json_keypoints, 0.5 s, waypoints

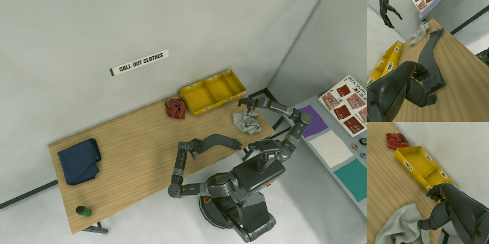R 487 -287 193, 0 0 -100, 97 25 0, 70, tips 15 4 125, 21 89 126, 4 89 125, -13 90 122, -27 90 109. L 404 167 38, 1 -11 -99, -10 99 -11, 53, tips 15 -13 124, 21 -81 125, 4 -81 126, -13 -81 122, -28 -83 109. Base. Camera -95 632 1736, 40 -25 -88, -47 -88 4
{"right": {"points": [486.9, -287.4, 312.8, 443.3, -298.3, 192.8, 530.5, -275.9, 192.8], "thumb": [14.7, 4.2, 124.6], "index": [21.1, 89.1, 125.6], "middle": [3.6, 89.2, 125.4], "ring": [-12.8, 89.7, 121.8], "little": [-27.0, 90.3, 108.8]}, "left": {"points": [403.2, 180.5, 156.9, 400.5, 203.3, 33.6, 407.9, 131.1, 41.7], "thumb": [14.8, -12.8, 124.4], "index": [21.2, -80.6, 125.4], "middle": [3.7, -81.0, 125.6], "ring": [-12.7, -81.4, 122.0], "little": [-27.6, -82.6, 109.5]}, "base": [0.0, 0.0, 0.000]}

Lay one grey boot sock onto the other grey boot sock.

{"right": {"points": [486.3, -287.4, 313.1, 442.7, -298.3, 193.1, 529.9, -275.8, 193.1], "thumb": [14.7, 4.8, 124.5], "index": [21.1, 89.3, 125.6], "middle": [3.6, 89.4, 125.4], "ring": [-12.7, 89.8, 121.8], "little": [-27.9, 90.7, 109.1]}, "left": {"points": [402.2, 179.7, 133.0, 399.4, 202.3, 9.8, 406.5, 130.4, 17.8], "thumb": [14.7, -12.2, 124.4], "index": [21.3, -80.8, 125.4], "middle": [3.7, -80.9, 125.6], "ring": [-12.7, -81.2, 122.0], "little": [-27.7, -83.2, 109.4]}, "base": [0.0, -0.1, 0.000]}
